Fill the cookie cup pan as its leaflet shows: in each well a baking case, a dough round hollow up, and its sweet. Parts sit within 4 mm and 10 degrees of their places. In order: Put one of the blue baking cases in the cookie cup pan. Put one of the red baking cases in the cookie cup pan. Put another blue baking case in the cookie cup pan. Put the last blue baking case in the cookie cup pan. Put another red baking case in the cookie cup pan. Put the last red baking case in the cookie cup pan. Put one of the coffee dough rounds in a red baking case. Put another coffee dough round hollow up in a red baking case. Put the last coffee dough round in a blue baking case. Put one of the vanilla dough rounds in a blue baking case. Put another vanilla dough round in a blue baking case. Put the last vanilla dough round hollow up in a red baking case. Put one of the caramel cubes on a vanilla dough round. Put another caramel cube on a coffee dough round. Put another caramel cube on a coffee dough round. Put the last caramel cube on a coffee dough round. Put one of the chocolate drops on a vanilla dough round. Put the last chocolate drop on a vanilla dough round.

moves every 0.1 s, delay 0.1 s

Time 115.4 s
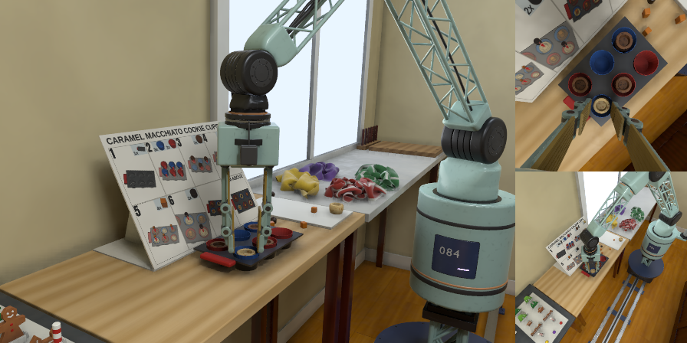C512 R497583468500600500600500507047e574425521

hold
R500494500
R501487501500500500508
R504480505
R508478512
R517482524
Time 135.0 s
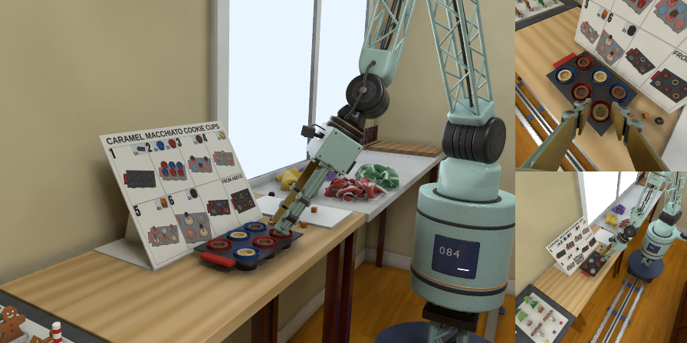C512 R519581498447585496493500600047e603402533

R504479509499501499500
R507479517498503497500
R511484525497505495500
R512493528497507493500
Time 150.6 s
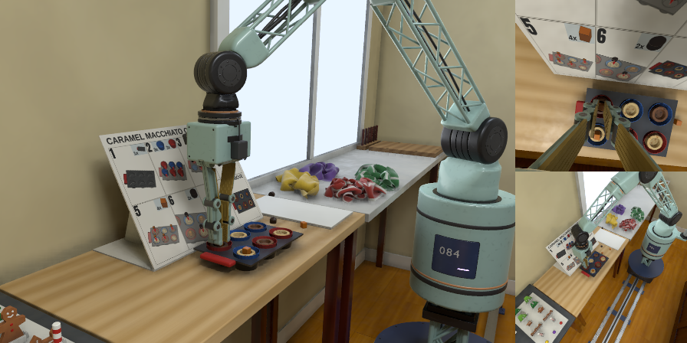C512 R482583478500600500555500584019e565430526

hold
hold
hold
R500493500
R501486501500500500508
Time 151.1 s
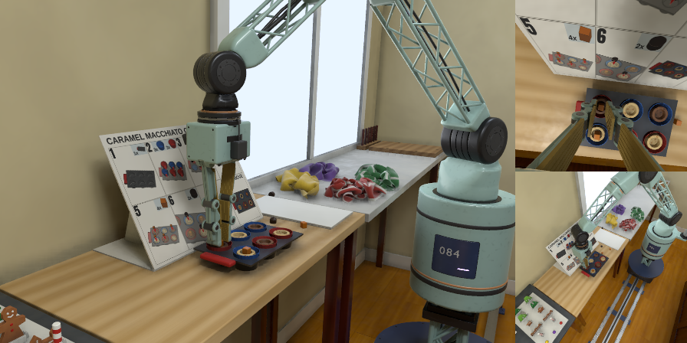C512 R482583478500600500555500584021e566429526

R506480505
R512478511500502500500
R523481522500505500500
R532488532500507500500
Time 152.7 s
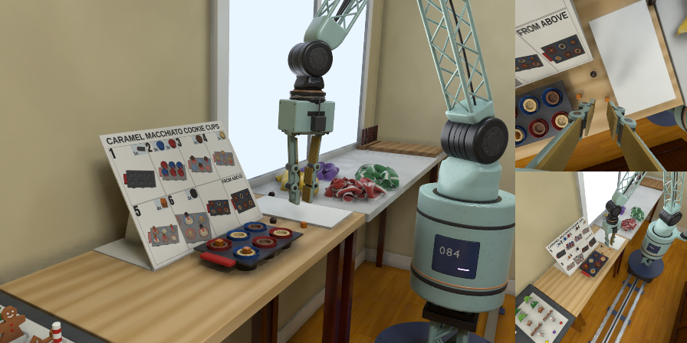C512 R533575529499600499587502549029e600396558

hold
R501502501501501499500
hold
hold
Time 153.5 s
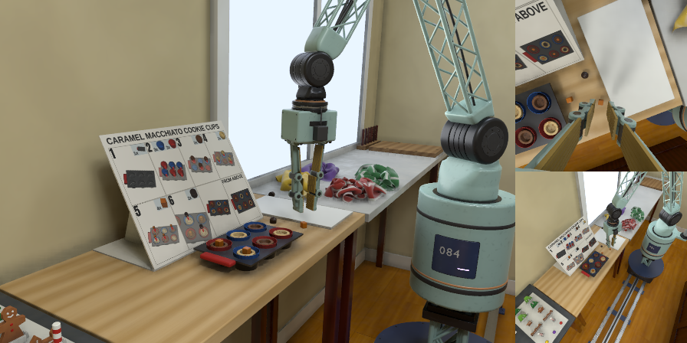C512 R534583530500600500588500548029e594400555

R500517500
R500512500
R500507500
R500503500
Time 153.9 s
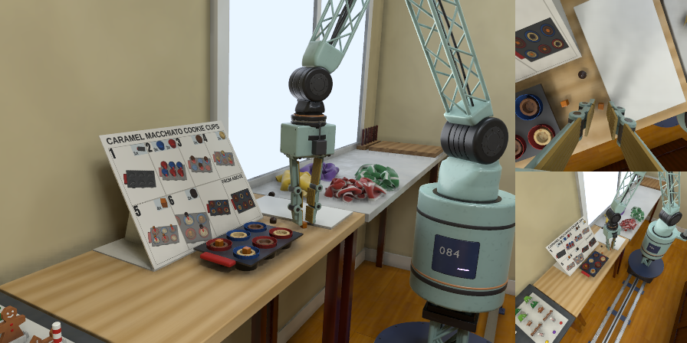C512 R534589530500600500588500548029e589403553

hold
hold
R500500500500500500480
hold
hold
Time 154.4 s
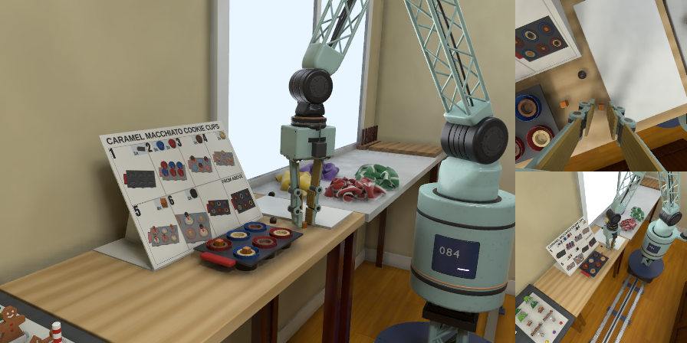C512 R534590530500600500588500548029e589403553

hold
hold
hold
R500496500
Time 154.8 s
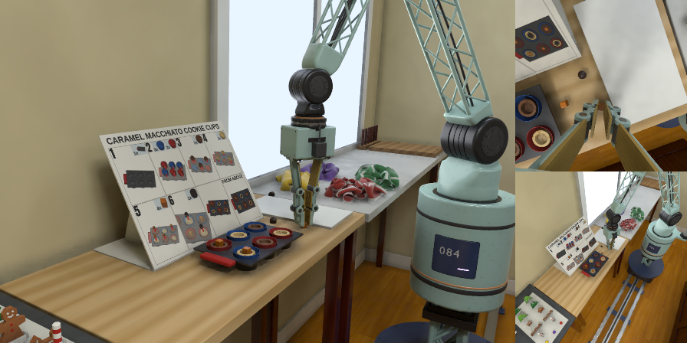C512 R534590530500600500588500548013e589403553

R500490500500500500495
R500481500
R500472499500499500500
R496467492500496499500
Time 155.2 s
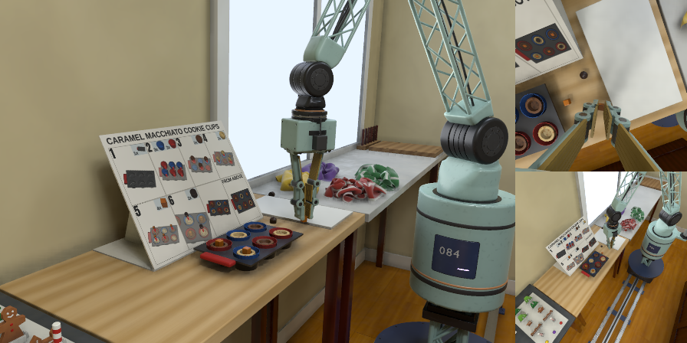C512 R534582530499600500587501548013e595399555

R489466481500493499500
R480473467501489499500
R472483454500486499500
R467494446500484500500
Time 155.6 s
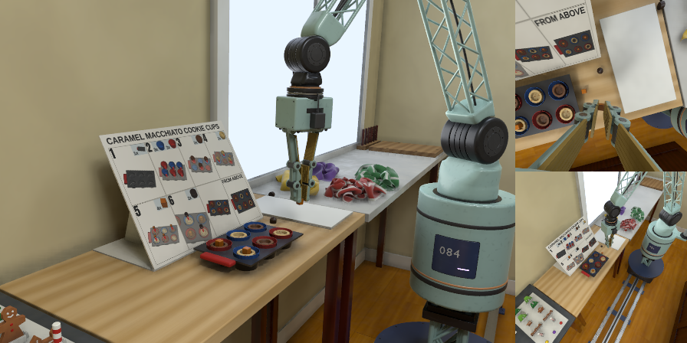C512 R527570517500600501579499561013e599399551

R466499444499483500500
R469502447498484501500
R471504452497486501500
R476506459497489502500
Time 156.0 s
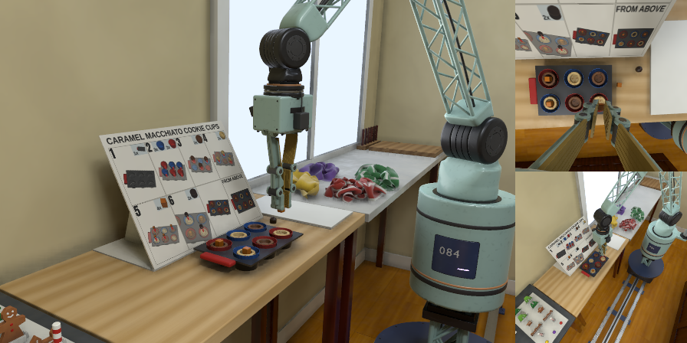C512 R514570495502600502563498578013e589407539

R480508467498492502500
R486510476498494502500
R491511486498496501500
R495509494
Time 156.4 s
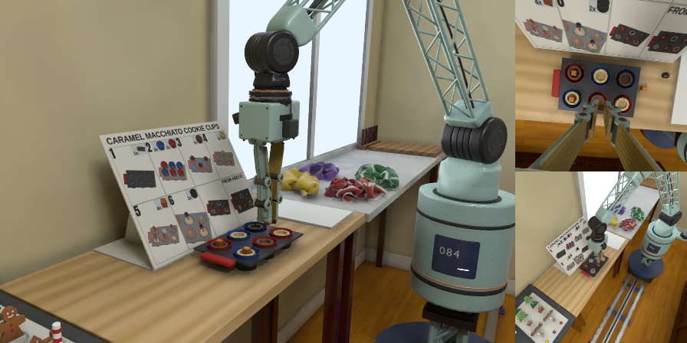C512 R508573484501600501555499583013e584413532

R498505498
hold
R500500500
hold
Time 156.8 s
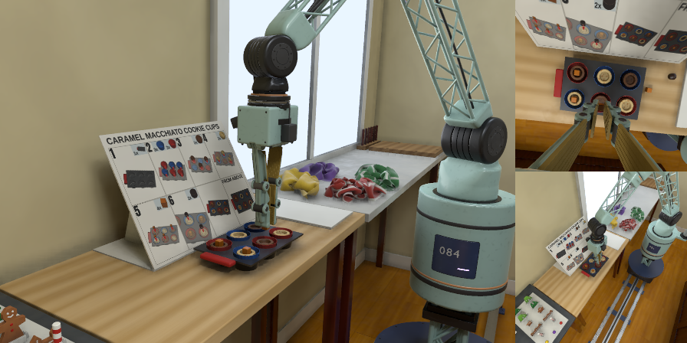C512 R508575483500600500555500583013e583413532

hold
R500510499
R499519499
R499521499
R500514500
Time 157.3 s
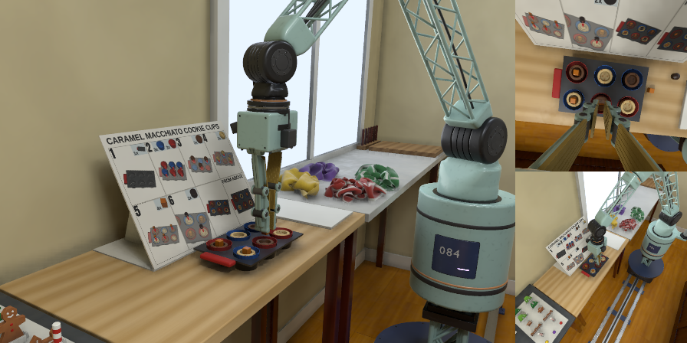C512 R507581483501600500555499583013e580416530

R501508500
R500504500500500501515
R500501500500500500508
hold
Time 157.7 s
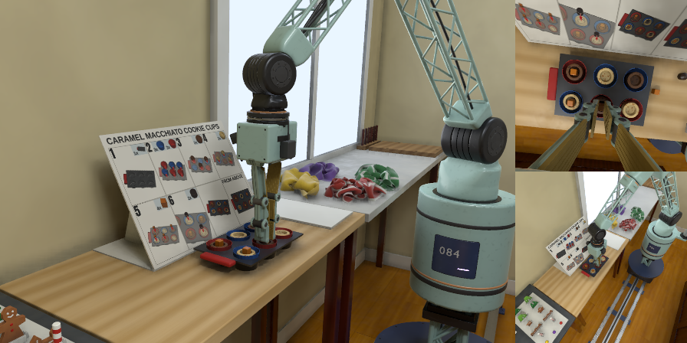C512 R507583483500600500555500583017e579417529

hold
hold
hold
R500493500
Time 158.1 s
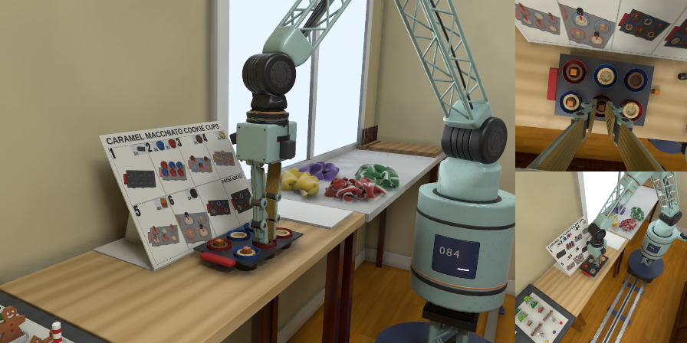C512 R507583483500600500555500583021e579417529

R501485502500499500508
R503480509500495501500
R504482517500490500500
R505486523500482500500
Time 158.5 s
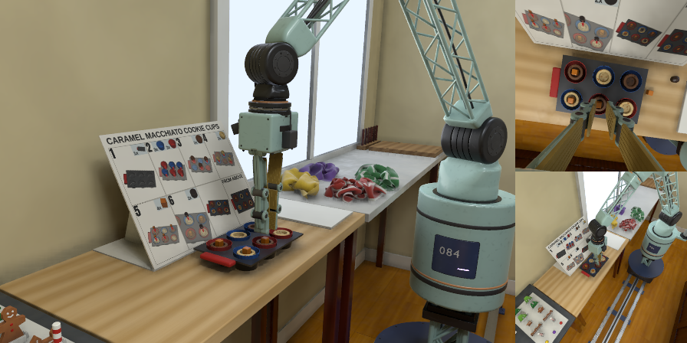C512 R508576487500600500549501587029e583413533

R506492525500474500500
R507496525501469500500
R506498526501467499500
R506499525501466499500
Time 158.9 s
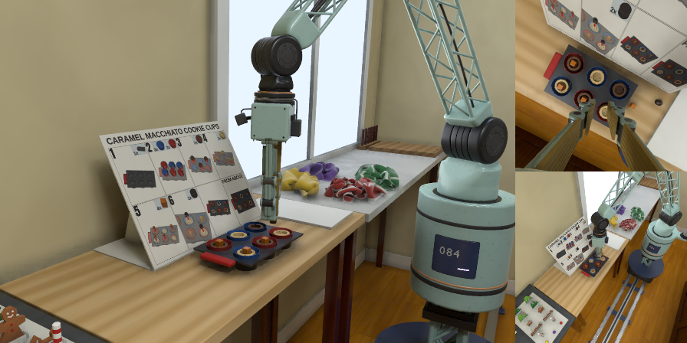C512 R511574498499600499507501600029e586408540

R506499524501465500500
R506500523501466500500
R506501524502467500500
R505502523501469500500
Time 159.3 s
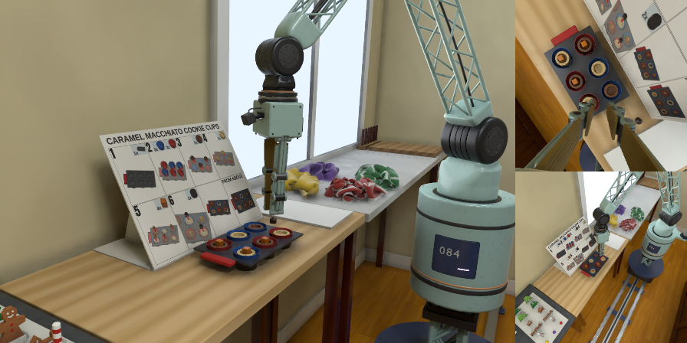C512 R514574509499600499451500587029e588405546

R506502522501472500500
R504504520501477500500
R505505517501481499500
R503506513501487499500
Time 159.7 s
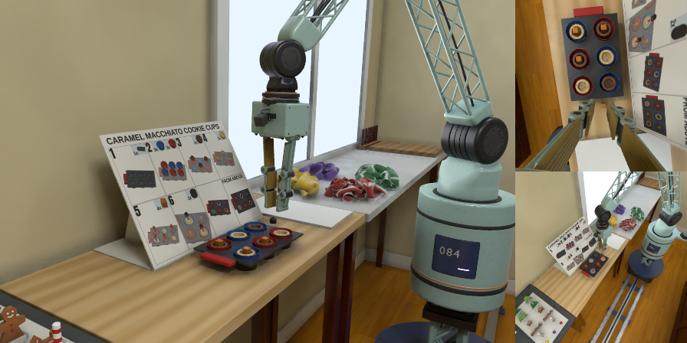C512 R515575517500600499427501568029e589404550

R502507507501491500500
R501504504
R500502501501499500500
hold
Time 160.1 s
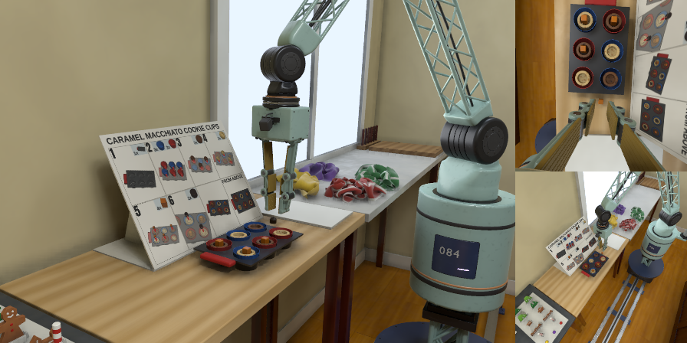C512 R516577519500600499421500562029e588404551

hold
R500510500500499500500
R500520499500498500500
R500525499
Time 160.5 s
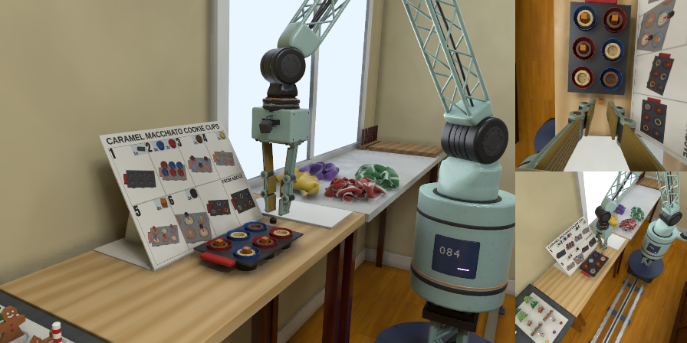C512 R516581519500600500421500561029e585406549

R500521499
R500517500
R499513500
R500507500
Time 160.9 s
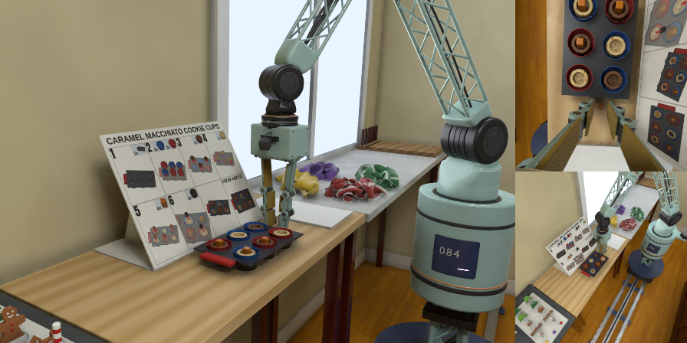C512 R516589518500600500420500561029e580410547

hold
hold
R500500500
hold
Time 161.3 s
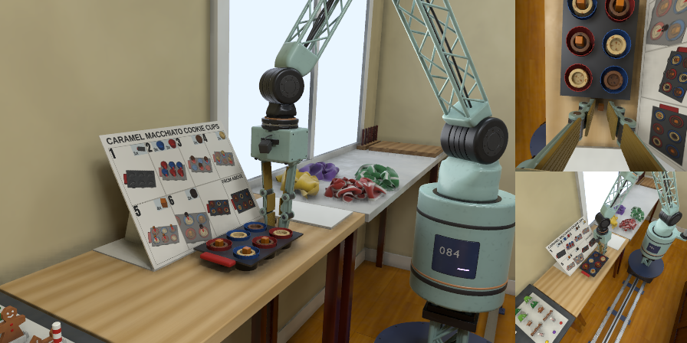C512 R515590518500600500420500561029e580410547

hold
R500500500500500500480
hold
hold
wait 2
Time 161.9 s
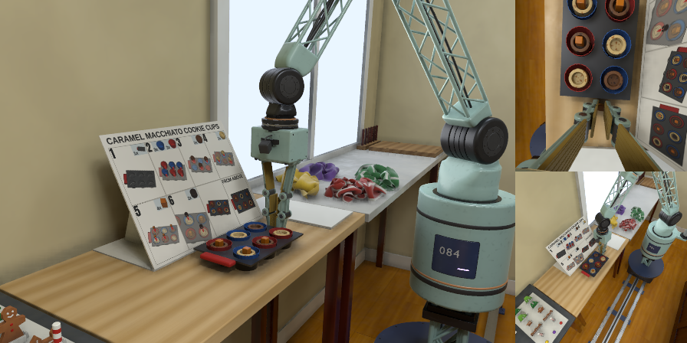C512 R515590518500600500420500561013e580410547

hold
R500499500500500500495
R500493500
R500485500
R500475500500499500500
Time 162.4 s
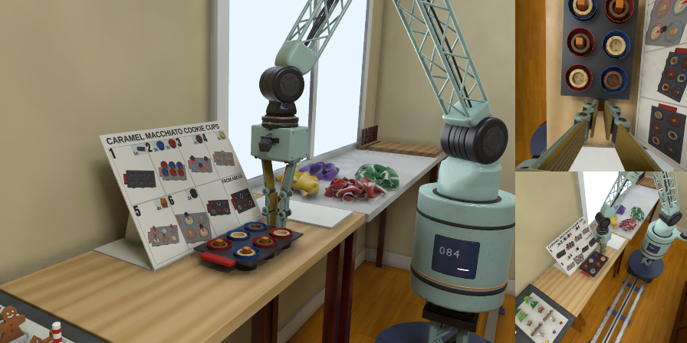C512 R515587518500600500420500561013e582409548

R497469498
R488469491500498499500
R479476484501496499500
R474488481501496499500
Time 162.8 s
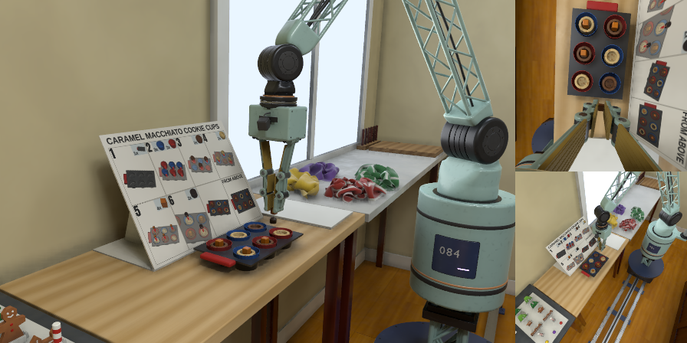C512 R511574515500600500418500558013e587406549

R474498481500497500500
R480504486
R487506491499498501500
R494504496
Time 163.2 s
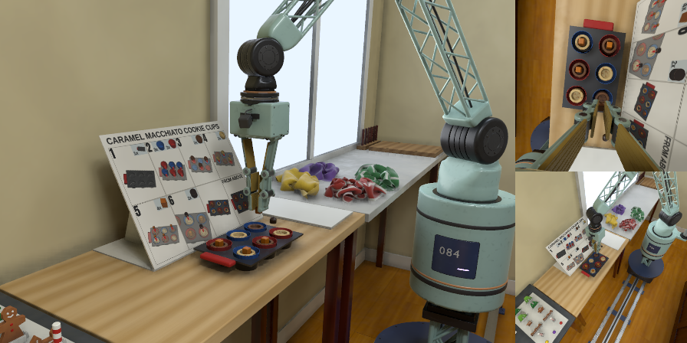C512 R503574509501600501416501555013e581410545

hold
hold
hold
R499510498
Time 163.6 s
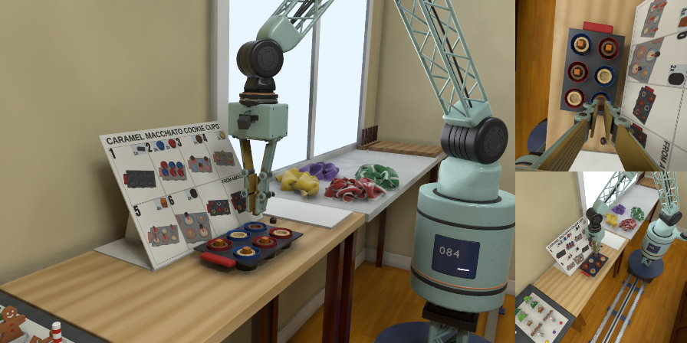C512 R502575508500600500416500554013e581410545

R499518497
R499520498
R500513500
R500508500
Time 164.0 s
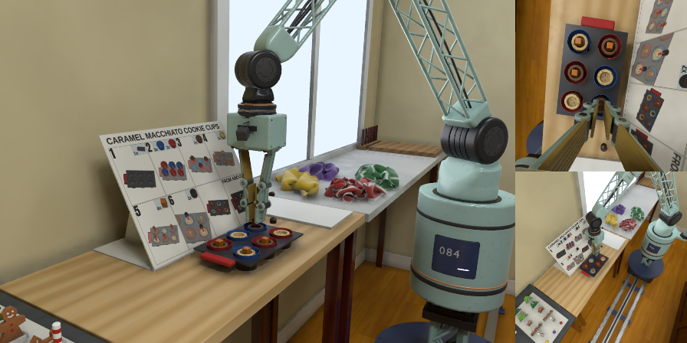C512 R502582508500600500416500554013e577414543

R500504500500501501514
R500500500500501500508
R500500500500500500500
hold
